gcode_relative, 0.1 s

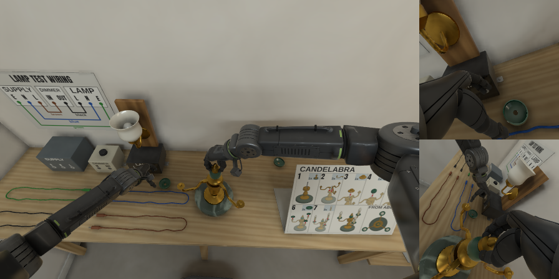R 468 3 1044, -3 -3 -100, 39 92 -4, 19, tips 10 24 104, 20 55 105, 5 56 106, -9 34 52, -18 34 47. L 514 268 880, 8 -30 -95, -96 -27 1, 70, tips 12 2 105, 20 -80 105, 5 -80 106, -8 -34 55, -18 -32 50. Base. Head 3 49. Camera 133 7 1583, 66 3 -75, 5 -100 0

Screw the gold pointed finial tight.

T1 G91 G1 X0.2 Y0.4 Z0.0 A0.2 B-0.1 C-12.5 S4.1
T1 M100 (index) 0.6 1.3 0.8
T2 G91 G1 X0.3 Y-0.3 Z0.0 A0.0 B0.0 C0.0 S69.3
